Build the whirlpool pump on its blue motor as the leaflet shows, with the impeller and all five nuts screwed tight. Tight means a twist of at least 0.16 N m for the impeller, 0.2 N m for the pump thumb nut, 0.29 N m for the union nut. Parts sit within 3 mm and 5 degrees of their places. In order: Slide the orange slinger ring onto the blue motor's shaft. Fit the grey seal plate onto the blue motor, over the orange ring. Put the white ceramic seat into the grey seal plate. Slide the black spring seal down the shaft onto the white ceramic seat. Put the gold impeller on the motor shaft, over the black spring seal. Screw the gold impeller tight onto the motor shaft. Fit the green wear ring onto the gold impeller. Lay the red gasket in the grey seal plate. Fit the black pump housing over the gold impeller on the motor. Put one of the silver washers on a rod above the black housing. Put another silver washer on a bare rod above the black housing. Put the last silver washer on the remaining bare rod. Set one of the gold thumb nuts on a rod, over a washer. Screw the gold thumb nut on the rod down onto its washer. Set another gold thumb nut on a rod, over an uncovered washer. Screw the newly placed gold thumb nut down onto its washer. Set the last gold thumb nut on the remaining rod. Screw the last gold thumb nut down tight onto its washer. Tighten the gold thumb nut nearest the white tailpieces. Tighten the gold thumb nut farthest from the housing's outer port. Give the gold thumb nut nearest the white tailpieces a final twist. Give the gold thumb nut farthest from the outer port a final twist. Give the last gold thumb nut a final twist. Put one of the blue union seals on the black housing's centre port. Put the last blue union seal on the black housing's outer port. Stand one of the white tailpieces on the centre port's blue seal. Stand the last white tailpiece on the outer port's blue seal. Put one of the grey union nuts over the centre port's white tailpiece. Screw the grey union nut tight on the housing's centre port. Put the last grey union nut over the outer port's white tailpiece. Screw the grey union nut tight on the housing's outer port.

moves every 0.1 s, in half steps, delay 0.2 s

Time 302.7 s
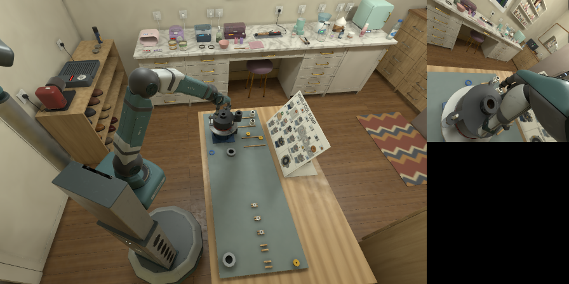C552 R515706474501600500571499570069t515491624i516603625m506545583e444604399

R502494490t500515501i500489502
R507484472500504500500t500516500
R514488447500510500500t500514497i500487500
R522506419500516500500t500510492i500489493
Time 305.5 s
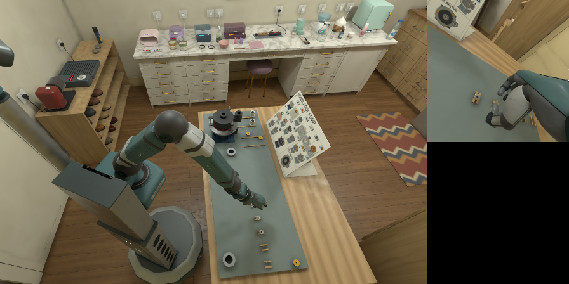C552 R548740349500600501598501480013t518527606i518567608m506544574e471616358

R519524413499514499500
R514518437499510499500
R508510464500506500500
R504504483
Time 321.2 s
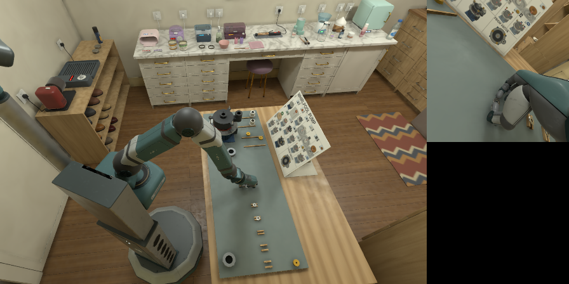C552 R546757382500600500600500506006t517529607i518557608m507544568e480625374

R500450500
R499436517500496500500
R500430545500490500500
R503434572500484500500
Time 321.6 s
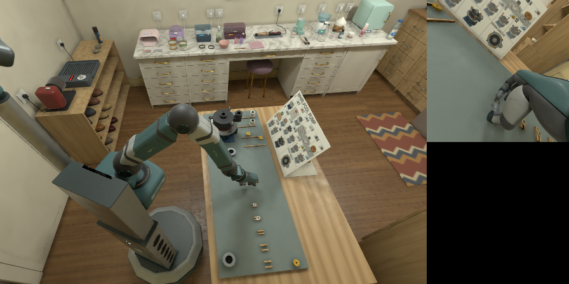C552 R547752382500600500600500506006t517529607i518557608m507544568e476620374

R503444591500480500500i501497498
R503452599500480500500
R503458602501480501500
R502458605501480501500
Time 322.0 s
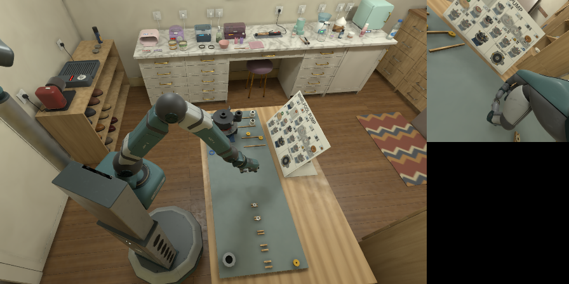C552 R547736396500600500599500516006t517529607i518557608m507544568e467612379

R501460606500480500500
R498458606500480500500
R494458604500482500500
R488460604503482500500
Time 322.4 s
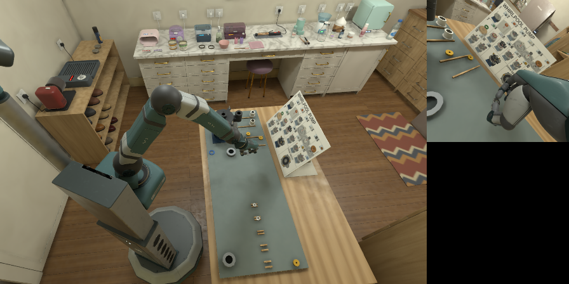C552 R548727417500600500595500531006t517529607i519557608m507544568e463611386

R481462602501482499500
R476460602500480500500
R470460602500482500500
R466462600501482501500
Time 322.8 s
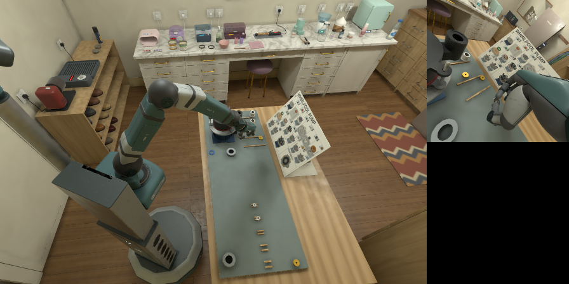C552 R545718439500600500590500545006t517529607i519557608m507544568e460610393

R463462600500482500500
R460464600500482500500
R459464598500482500500
R459464598501482499500
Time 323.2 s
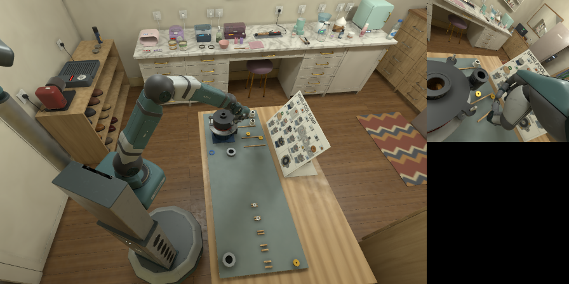C552 R539709460500600500582500557006t517529607i519557608m507544568e456610399

R460468600501484499500
R465488590501486501500
R472522571500488500500
R480540544500492500500
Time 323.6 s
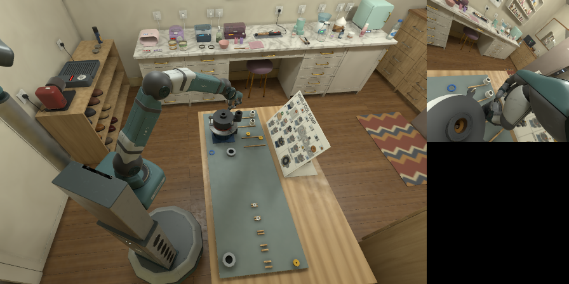C552 R530702481500600500574500568006t517529607i519557608m507544568e453611405

R490540519
R495530507
hold
hold
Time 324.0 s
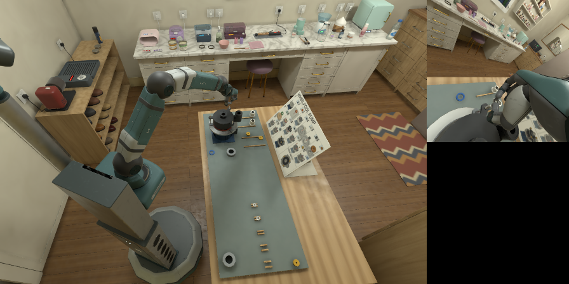C552 R526708491500600499570501572006t517529607i519557608m507544568e454616411

R499500499
hold
hold
hold
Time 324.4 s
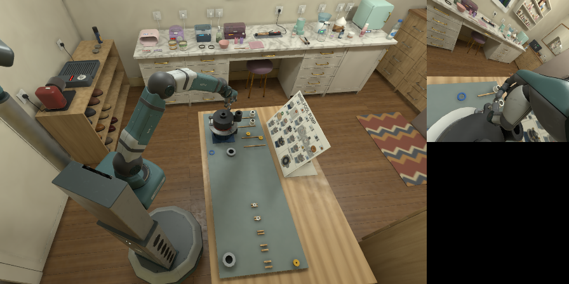C552 R526710492500600500570500572006t517529607i519557608m507544568e455616412

hold
R501504499
R503508497
hold
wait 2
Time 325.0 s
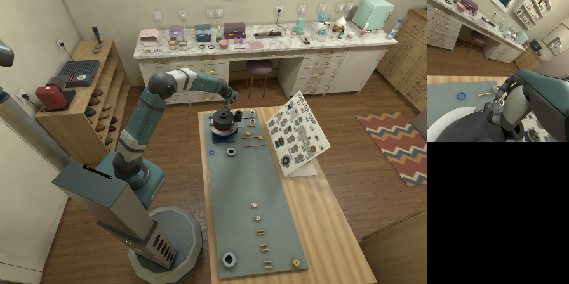C552 R526711491500600500570500572006t517529607i519557608m507544568e455617412

R500502500
R500506500
R500510500
R500510500
R499512499
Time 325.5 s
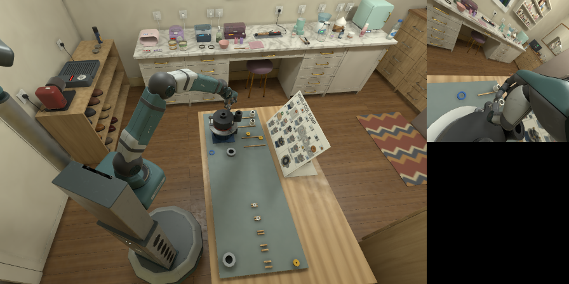C552 R526711491500600500570500572006t517529607i519557608m507544568e455617412

R500514500500500500500
R500518500
R501496501
R500484500t500501500i500498500
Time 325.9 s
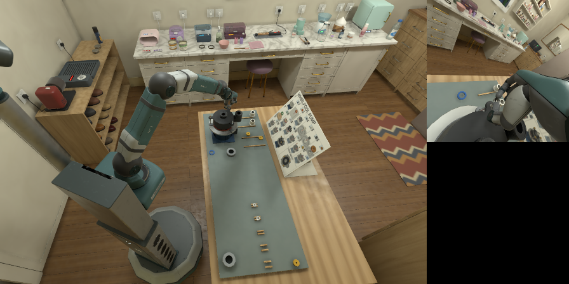C552 R526712491500600500570500572005t517530605i519557608m507544568e456617413

hold
R500502500t500502500
Ri500498500
Rt500502500
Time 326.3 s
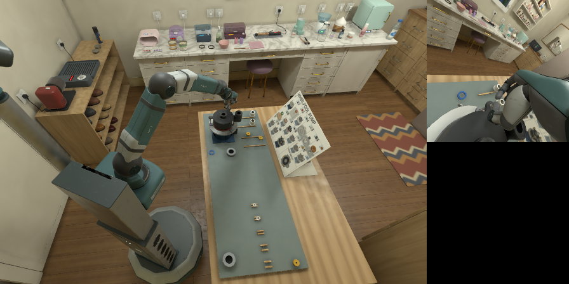C552 R526712491500600500570500572003t517531606i519554607m507544568e455617412

hold
R500504500t500502500i500498500
R500508500t500502499
R500510500
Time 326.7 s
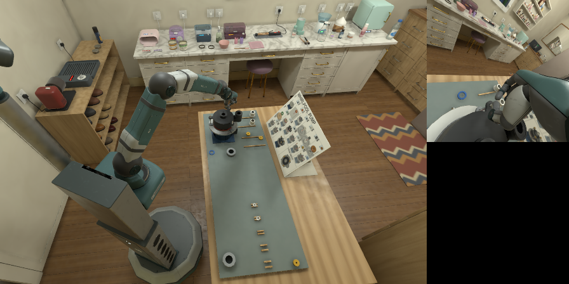C552 R526712491500600500570500572000t517533606i519552607m507544568e455617413

R501512501
R501512501
R501512501
R503510500
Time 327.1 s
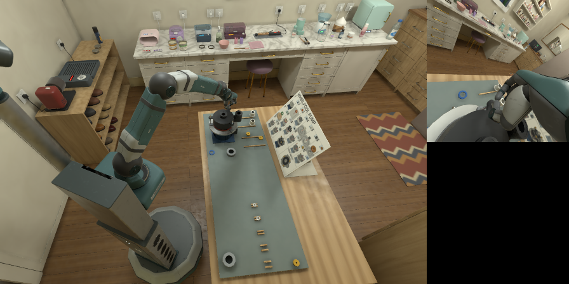C552 R526714491500600500570500572000t518534605i519551607m507544568e456617413

R503510500
hold
hold
hold
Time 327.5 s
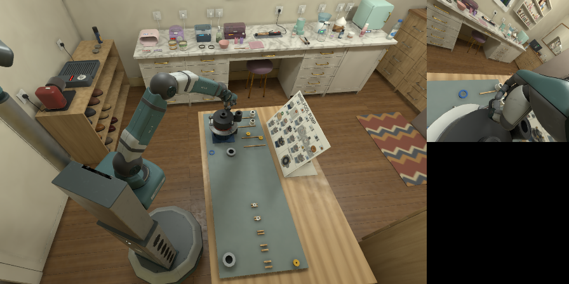C552 R526716491500600500570500572000t518534605i519551607m507544568e456618413

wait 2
Rt500499500i500501500
Rt500496501i500503500
Rt500494502i499506500
Rt499489501i498515500m500500502
Rt499493501m500499503
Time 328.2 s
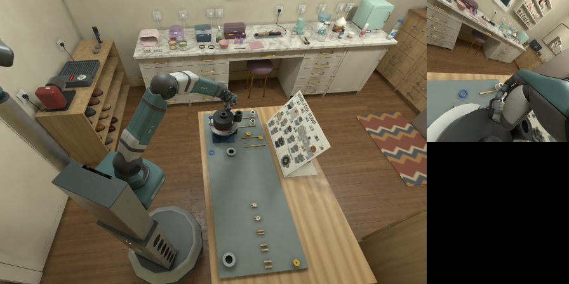C552 R526716491500600500570500572000t518533606i519552607m507544568e456618413

Rt500499499m500499504
Rm500500504
Rm500501503
Rt500501500m500501502
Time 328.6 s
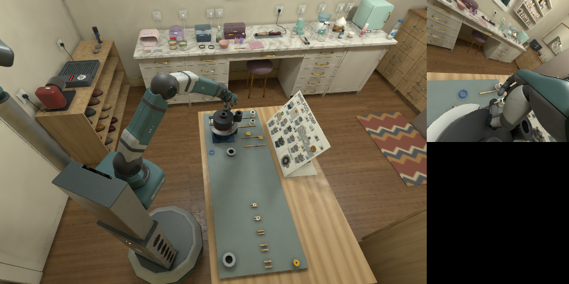C552 R527716491500600500570500572016t517524607i518565607m507543570e456618413

hold
hold
R500474500
R500444500m500500501
R502420490500502500500
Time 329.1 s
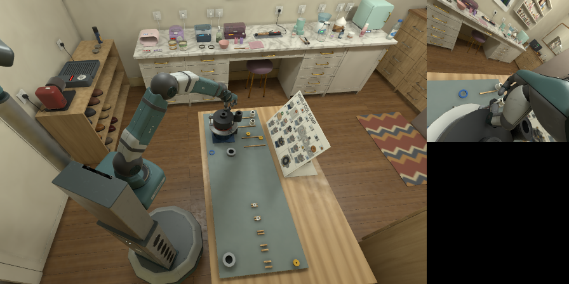C552 R527716491500600500570500572014t518526606i517567607m507544574e456618413

R504414475500504500500
R512446441500508500500
R518490409500514500500
R520520396500516500500
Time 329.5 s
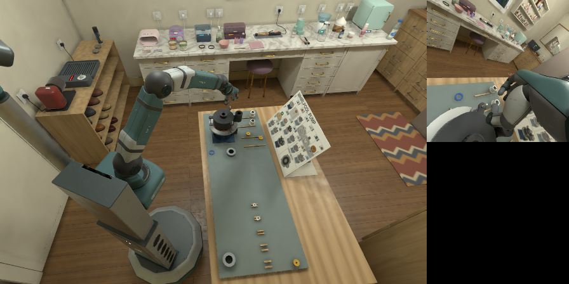C552 R527701489500600500571500571014t518527606i517567607m507544574e452613408

R520534396499516501500
R519538398499518501500
R520540396500518500500
R522540395500518500500
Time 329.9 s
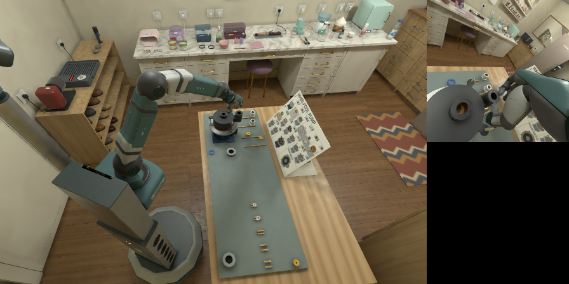C552 R531703468500600500578500562014t518527606i517567607m507544574e450607399

R522540395499518501500
R522540395499518501500
R522540395500520500500
R522538395500520500500
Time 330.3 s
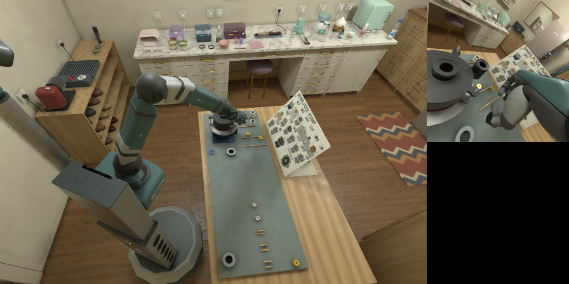C552 R534710449500600501585500552014t518527606i517567607m507544574e452605392

R522538395499520499500
R522540395499520499500
R520540394499522501500
R520538394499522501500
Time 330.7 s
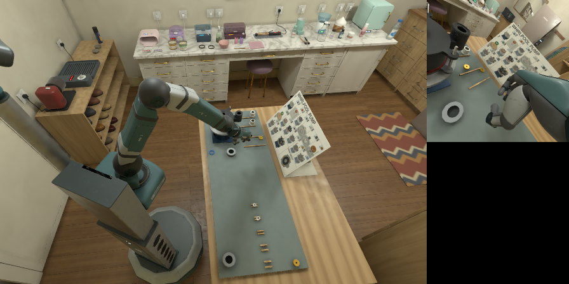C552 R539720424500600500593500537014t518527606i517567607m507544574e455606387

R520540394499522499500
R520540394499522499500
R519540392500522500500
R519538392500522500500
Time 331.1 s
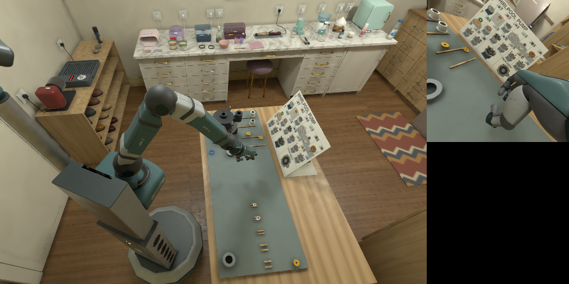C552 R543728405500600500597500523014t518527606i517567607m507544574e461608381

R519538395500522500500
R519538395499522499500
R520540394499520499500
R519538398499520499500
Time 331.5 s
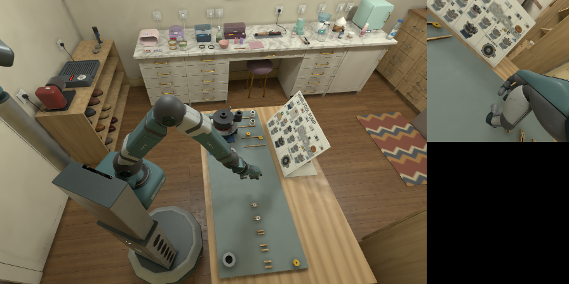C552 R547736383500600500600500506014t518527606i517567607m507544574e468613373

R515534406500518500500
R511526426500514500500
R507516448499508499500
R503508473499504499500
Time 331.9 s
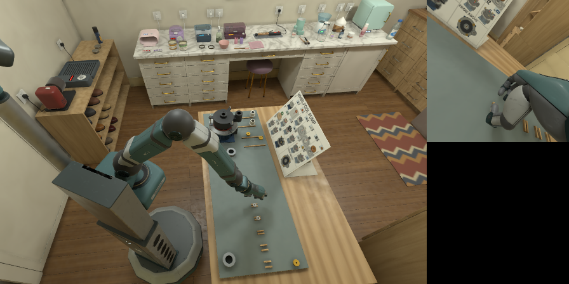C552 R551745362500600500600500490014t518527606i517567607m507544574e475619364

hold
hold
hold
hold
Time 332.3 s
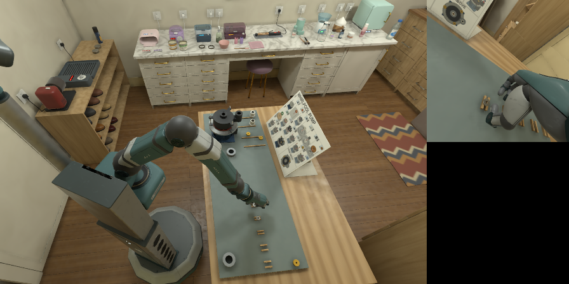C552 R552748353500600500599500485014t518527606i517567607m507544574e477621361

R507514507500498500500
R512530516500496500500
R510532515
R505524509500498500500
R500512503
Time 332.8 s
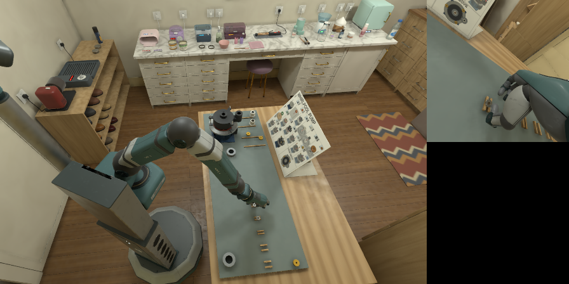C552 R554751354500600500599500486014t518527606i517567607m507544574e479624361

R499504501
hold
hold
hold
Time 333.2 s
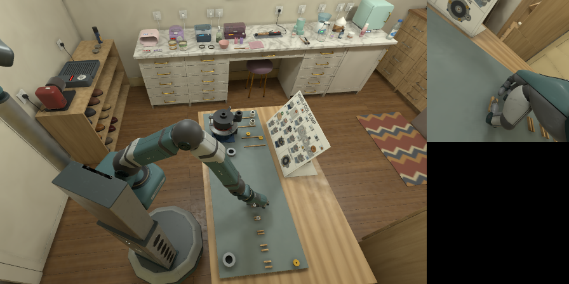C552 R554755355500600500599500487014t518527606i517567607m507544574e481626361

R500500500
R500502500
hold
hold
hold
R500502500
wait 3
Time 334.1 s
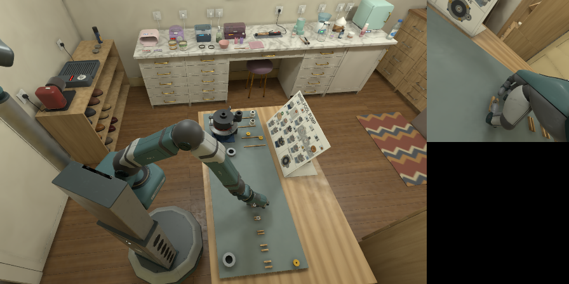C552 R554755355500600500599500487014t518527606i517567607m507544574e481626361

Rt499500500
Rt500505500i501496500
hold
Ri500496500
Ri500496501
Ri500496501
Rt500502500i500495500
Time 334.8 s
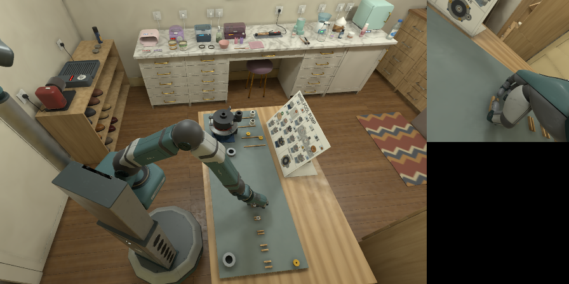C552 R554755355500600500599500487007t518531606i518563607m507544574e481626361

Rt500503501i501495500
Ri501495500
Rt500503501i501495500
Rt500503500i500495500
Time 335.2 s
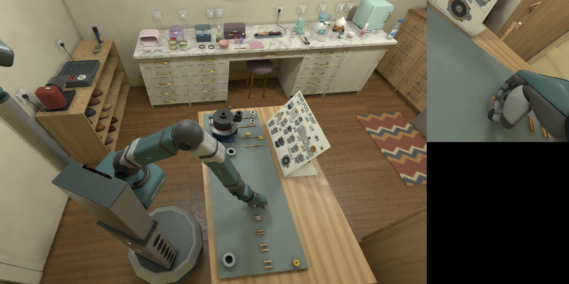C552 R554755355500600500599500487002t518534606i519557608m507544574e481626361

Rt500503500i500496500
Rt500503500
Rt500503500
Rt500500499i500499499
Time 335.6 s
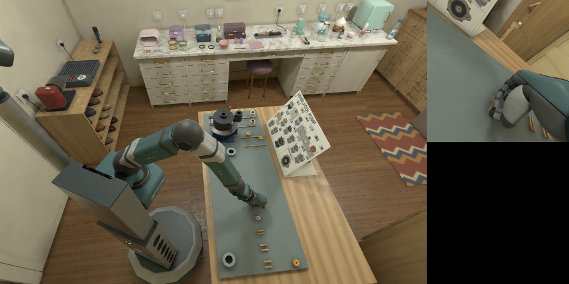C552 R554755355500600500599500487000t518537606i519553608m507544574e481626361

Rt500501498i500497498m500500498
Rt500501499m500500497
Rm500500497
Rm500500497
Rm500500497
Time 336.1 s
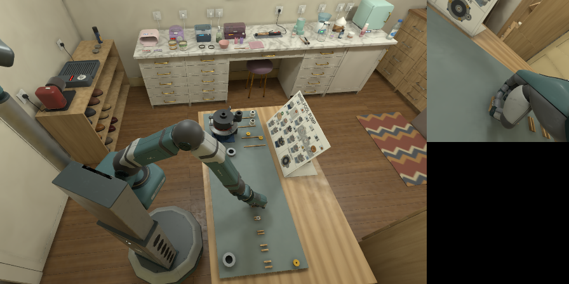C552 R554755355500600500599500487000t518538605i519551607m507544573e481626361

Ri500499500m500500497
hold
hold
R500496500t500501500
R500492500
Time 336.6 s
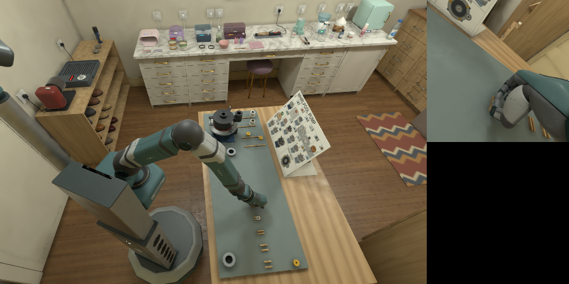C552 R554755355500600500599500487000t518538606i519550607m507544568e481626361

R500488500i500498499
R499486499i500499499
R495480494500502500500t500499500i499503500m500500501
R492476488t500493502i499511501m500500502
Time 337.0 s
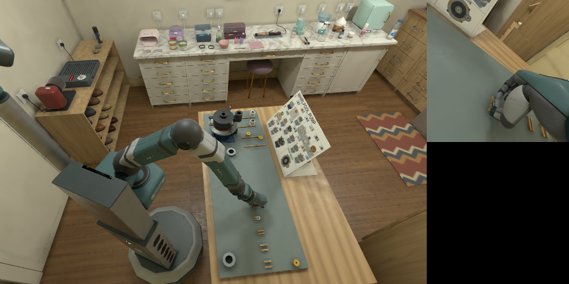C552 R554754355500600500599500487000t517538606i519550607m507544568e480625362

R492478488500502500500t500490500i498516501m499501504
R492484491500502500500t500490500i498513500
R495492494t500494500m500500502
Rm500500502
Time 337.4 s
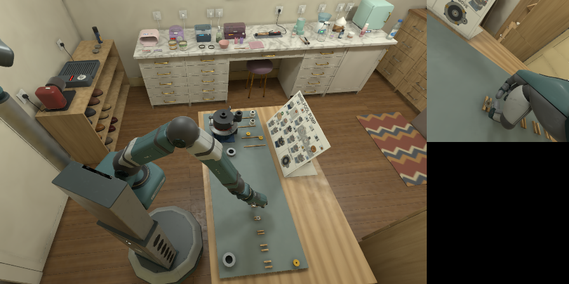C552 R553749354500600500599500486004t517533607i518560608m507544570e477622361

Rt500499500
Rm500500502
hold
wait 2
R500516508
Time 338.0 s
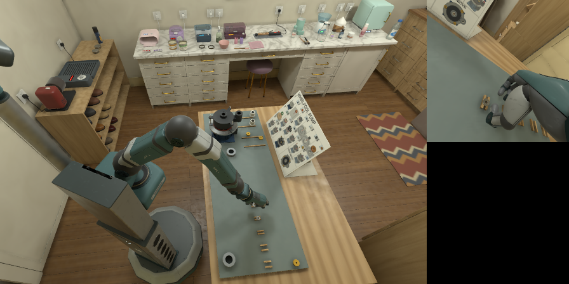C552 R552748353500600500599500485014t517527606i517567608m506544574e477621361

R501530516500498500500
R502530514500498500500
R501524507
hold
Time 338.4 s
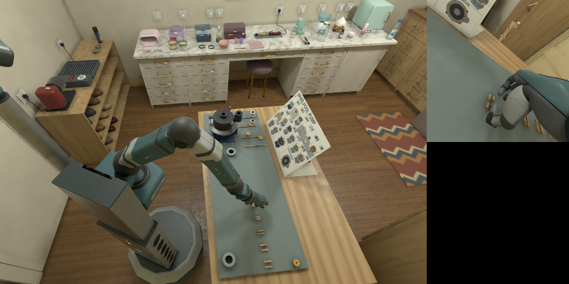C552 R552752355500600500599500486014t517527606i517567608m506544574e478623361

R499504501
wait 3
R500500500
R500502500
hold
R500502500
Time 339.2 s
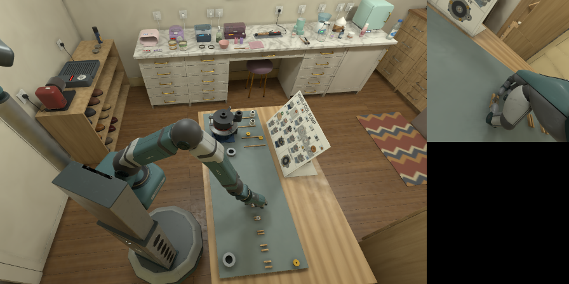C552 R552755355500600500599500486014t517527606i517567608m506544574e480625361

R500502500
R500502500
hold
hold
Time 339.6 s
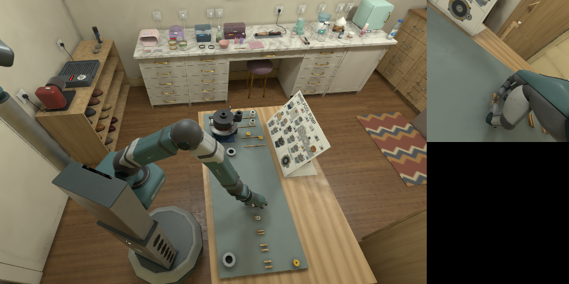C552 R552755355500600500599500486014t517527606i517567608m506544574e481626361

hold
R500502500
R500504500
hold
R500502500
hold
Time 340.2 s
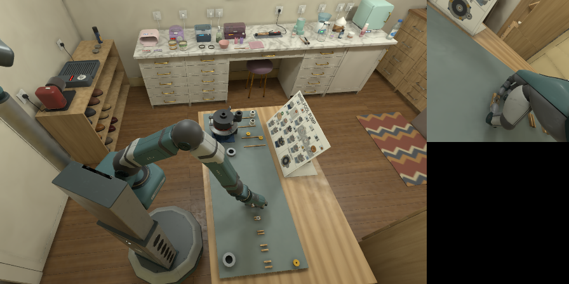C552 R552756355500600500599500486014t517527606i517567607m506544574e481626361

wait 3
Ri500501501
Rt500505500i500496501
hold
Ri500495500
R499504501i501495500
Rt500501500i501495500
R499502501t500498500i501495500
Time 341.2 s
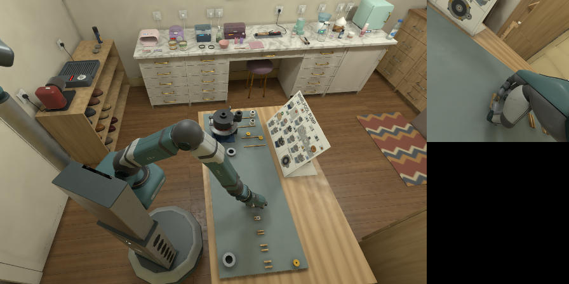C552 R552756355500600500599500486008t518531606i518564608m506544574e481626361

Rt500496500i500495500
R496502501i500495500
Rt500498500i501494499
Ri501494499
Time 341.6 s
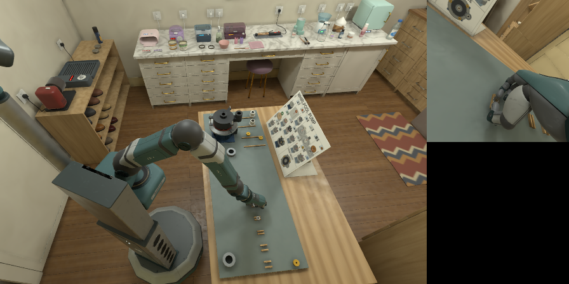C552 R553756355500600500599500486008t517529606i518560608m506544574e481626361

Ri501494499
Ri501494499
R497502503i501494499
Ri501493498
Rt500501500i500497498
R494502502t500503499i501495497m500500498
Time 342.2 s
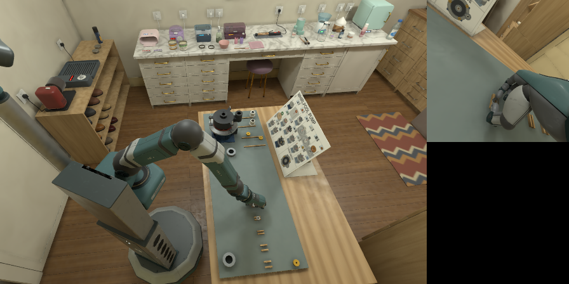C552 R553755355500600500599500486008t517528606i518558610m506544574e481626361

Rm500500497
Rm500500497
Rm500500497
Rm500500497
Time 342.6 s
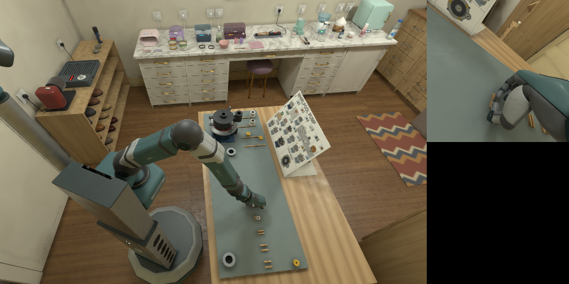C552 R552755355500600500599500486006t518530606i518558609m506544572e481626361

R497500503m500500497
hold
hold
R498494504
R498486504
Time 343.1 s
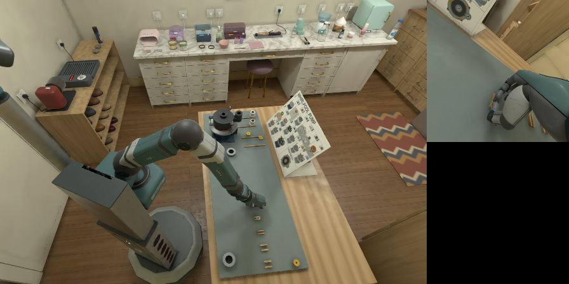C552 R552755355500600500599500486006t518530606i518558609m506544568e481626361

R500480500m500500499
R500480500
R498468504500498500500
R494454514500496500500m500500501
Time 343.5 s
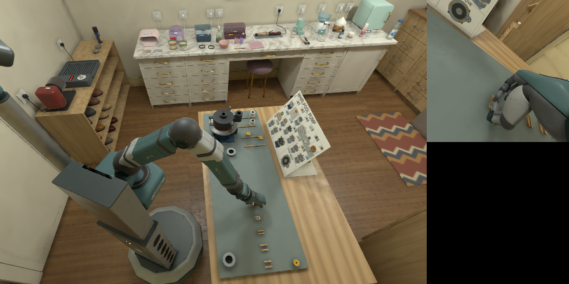C552 R552753356500600500599500486006t518530606i518557609m506544568e479624362

R481452541500492500500
R468458569501486501500
R461462586500482500500
R458466591500480500500
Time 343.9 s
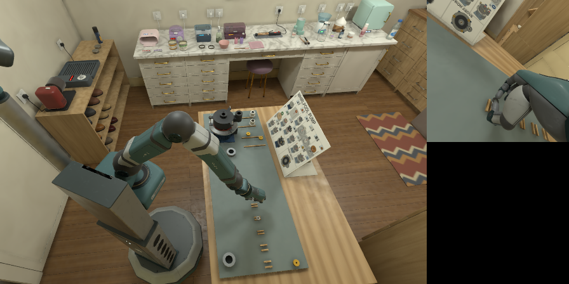C552 R550744360500600500599500489006t518530606i519557609m507544568e474618364

R458466594501480501500
R458466594501480501500
R459468595501478501500
R458468597501478501500t500502499
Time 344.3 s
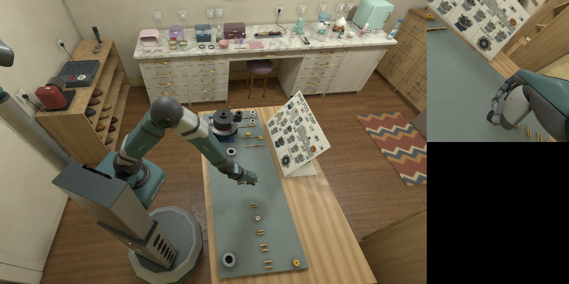C552 R542737376500600500600500502006t518530606i519557609m506544568e465610372

R456468598501478501500m500500499
R458468597501476501500
R458468597501476501500
R456468598501476501500
